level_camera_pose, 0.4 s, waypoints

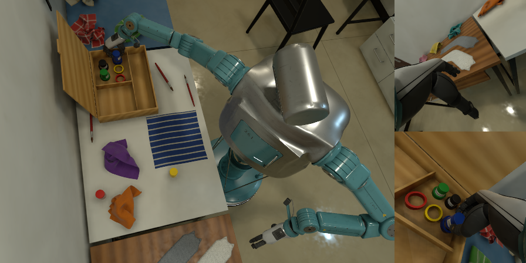R -260 1207 867, 0 100 0, -98 0 -20, 30, tips 16 23 124, 21 67 125, 3 68 124. L 420 1182 26, 0 100 1, 84 -1 54, 96, tips 15 12 123, 21 -106 124, 4 -106 125. Base. Camera 1275, 11 92 36, 99 -12 0
R435802467500600500402500480030t500500500i500500500m500500500 L605796257500600501584499554096t500500500i500500500m500500500 B500500500

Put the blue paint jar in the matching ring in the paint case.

R435803467500600500402500480015t500509498i500495499m500496499
